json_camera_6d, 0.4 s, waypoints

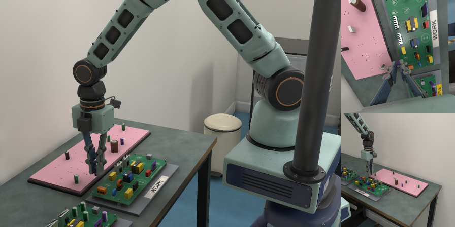R -206 149 1110, -2 92 38, 91 17 -37, 11. Base. Camera 630, 0 -92 -39
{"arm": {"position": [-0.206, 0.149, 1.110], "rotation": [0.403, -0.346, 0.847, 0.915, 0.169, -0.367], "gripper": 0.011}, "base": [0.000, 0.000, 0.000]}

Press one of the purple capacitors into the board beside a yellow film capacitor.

{"arm": {"position": [-0.178, 0.166, 1.106], "rotation": [0.403, -0.349, 0.846, 0.915, 0.159, -0.371], "gripper": 0.000}, "base": [0.000, 0.000, 0.000]}
